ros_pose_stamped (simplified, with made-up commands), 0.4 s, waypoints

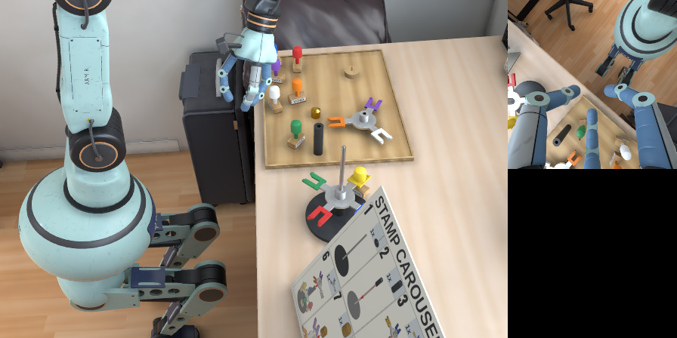R 318 -42 927, -36 -31 -88, -7 95 -31, 42, tips 0 -29 146, 25 15 147, -25 14 147. Base. Camera 252 -887 1644, 6 67 -74, 98 -17 -7
pose: {position: {x: 0.3183, y: -0.0418, z: 0.9265}, orientation: {x: 0.006, y: -0.970, z: 0.161, w: 0.185}}
gripper: {position: 0.0421}
thumb: {thumb_x: 0.0000, thumb_y: -0.0292, thumb_z: 0.1465}
index: {index_x: 0.0252, index_y: 0.0147, index_z: 0.1468}
middle: {middle_x: -0.0251, middle_y: 0.0141, middle_z: 0.1471}
base: {forward: 0.0000, left: 0.0000, turn_left: 0.000}

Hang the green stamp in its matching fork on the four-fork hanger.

pose: {position: {x: 0.3384, y: -0.0416, z: 0.9298}, orientation: {x: -0.199, y: -0.968, z: 0.081, w: 0.130}}
gripper: {position: 0.0423}
thumb: {thumb_x: 0.0000, thumb_y: -0.0296, thumb_z: 0.1470}
index: {index_x: 0.0255, index_y: 0.0149, index_z: 0.1467}
middle: {middle_x: -0.0252, middle_y: 0.0140, middle_z: 0.1471}
